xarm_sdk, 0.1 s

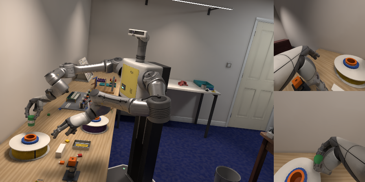R 732 -17 969, 34 27 -90, 62 -79 0, 31, tips 15 27 134, 25 73 135, 7 75 136, -11 47 60. L 609 228 972, 37 -34 -87, -88 -43 -21, 104, tips 9 10 133, 25 -113 135, 7 -113 135, -11 -44 71. Base. Camera 870 1181 1513, -55 -79 -27, -83 53 14
right.set_servo_cartesian([731.9, -17.3, 969.4, 179.9, -25.8, 38.1])
right.set_gripper_position(253)
right.move_thumb(14.7, 26.9, 134.1)
right.move_index(25.2, 72.8, 135.3)
right.move_middle(7.1, 75.3, 135.6)
right.move_ring(-10.8, 47.0, 60.0)
left.set_servo_cartesian([609.1, 227.6, 972.2, -166.4, -27.1, -70.1])
left.set_gripper_position(850)
left.move_thumb(8.7, 10.2, 133.0)
left.move_index(25.5, -112.7, 134.7)
left.move_middle(6.9, -112.7, 135.2)
left.move_ring(-10.6, -43.5, 71.3)
base.move(0.0, 0.0, 0.0)

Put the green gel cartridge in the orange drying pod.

right.set_servo_cartesian([741.6, 30.0, 964.3, 179.8, -25.7, 39.1])
right.set_gripper_position(134)
right.move_thumb(13.7, 42.9, 130.1)
right.move_index(24.1, 64.7, 133.3)
right.move_middle(6.2, 67.1, 132.9)
right.move_ring(-10.8, 46.4, 60.1)
left.set_servo_cartesian([608.9, 227.9, 972.4, -166.3, -27.1, -70.2])
left.set_gripper_position(848)
left.move_thumb(8.5, 9.5, 133.4)
left.move_index(26.0, -113.3, 134.5)
left.move_middle(6.9, -112.8, 135.2)
left.move_ring(-10.6, -43.5, 70.7)
